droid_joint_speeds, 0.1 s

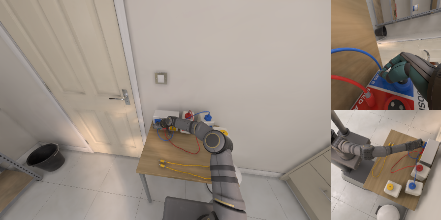R joints 6 65 49 72 -19 20 -84, 603 304 47, 53 4 -85, -9 100 0, 0, tips 18 36 102, 15 50 105, 6 37 53. Torso joints 515. Base. Camera 20 171 699, 78 10 -62, 13 -99 0

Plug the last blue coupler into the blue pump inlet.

[-0.03, -0.18, -0.08, 0.30, 0.01, -0.20, 0.15, 1.00, -0.004, -0.036, 0.025, -0.005, 0.032, 0.020, 0.000, 0.000, 0.000, 0.000, 0.000, 0.000, 0.00]
